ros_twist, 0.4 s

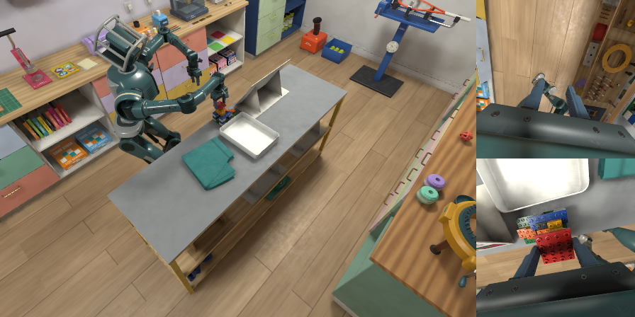R 535 -46 945, 0 1 -100, -77 -64 -1, 63. L 386 259 907, 0 0 -100, 63 -78 0, 42. Base. Camera 464 -1380 2114, 9 60 -80, 99 -14 1

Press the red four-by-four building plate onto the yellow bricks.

right_twist: {linear: {x: 0.004, y: -0.025, z: -0.028}, angular: {x: 0.00, y: 0.00, z: -0.02}}
right_gripper: {position: 0.054}
left_twist: {linear: {x: 0.000, y: 0.000, z: 0.000}, angular: {x: 0.00, y: 0.00, z: 0.00}}
left_gripper: {position: 0.043}
cmd_vel: {linear: {x: 0.000, y: 0.000}, angular: {z: 0.000}}
